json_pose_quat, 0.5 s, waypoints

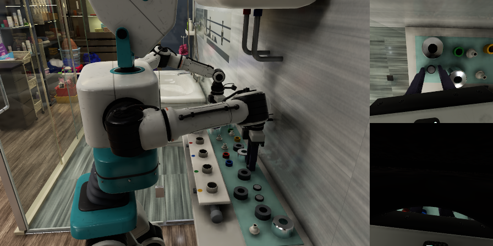R 519 21 14, 0 0 -100, -26 -97 0, 35. L 525 434 18, -1 0 -100, -1 -100 0, 43. Base. Camera 40 -802 614, 22 88 -41, 97 -25 -1
{"right": {"position": [0.519, 0.021, 0.014], "rotation": [0.001, -0.991, 0.131, 0.000], "gripper": 0.035}, "left": {"position": [0.525, 0.434, 0.018], "rotation": [0.001, 1.000, -0.004, -0.003], "gripper": 0.043}, "base": [0.000, 0.000, 0.000]}

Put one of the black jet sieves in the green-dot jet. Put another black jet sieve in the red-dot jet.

{"right": {"position": [0.519, 0.020, 0.015], "rotation": [0.003, -0.992, 0.130, -0.001], "gripper": 0.025}, "left": {"position": [0.525, 0.434, 0.015], "rotation": [0.000, 1.000, 0.000, 0.000], "gripper": 0.025}, "base": [-0.001, 0.000, 0.000]}
